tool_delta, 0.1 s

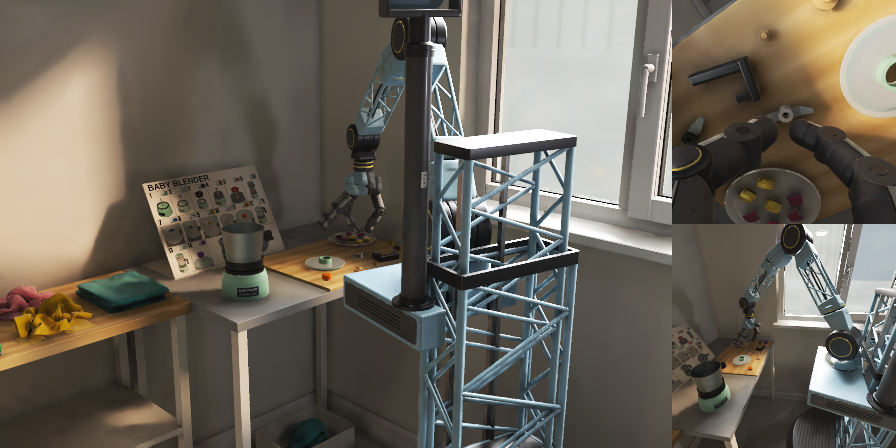R 81 658 2344, 0 100 -1, -98 0 -19, 8, tips 0 -17 175, 30 124 157, 0 14 178, -30 125 157. Base. Camera 776, 0 27 96, 100 0 0

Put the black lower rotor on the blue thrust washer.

R470445523500499486501t500500500i500500500m500500499r500500500 B500500500
